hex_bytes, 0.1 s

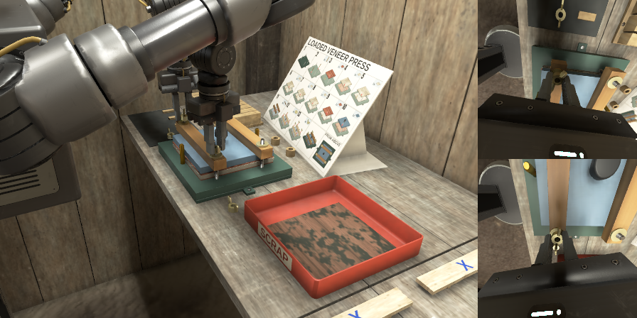R -51 403 807, 0 100 0, 76 0 65, 19. L -149 402 997, 1 100 0, 93 -1 38, 19. Base. Camera 488, 0 47 88, 100 0 0

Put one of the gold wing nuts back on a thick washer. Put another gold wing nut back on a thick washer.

7FF8007E77FA817A61FFD8018007F47FF7FEA52FFF800800800
